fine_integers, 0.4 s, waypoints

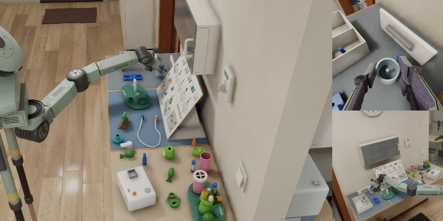R 911 504 63, 49 49 -72, 71 -71 0, 39. Base. Camera 423 -1437 1333, 21 76 -62, 97 -24 4
91114,50359,6280,-24689,-10166,-9975,3884,0,0,0

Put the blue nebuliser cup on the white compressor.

88635,43897,14025,-25786,-8372,-10333,3572,14,20,1
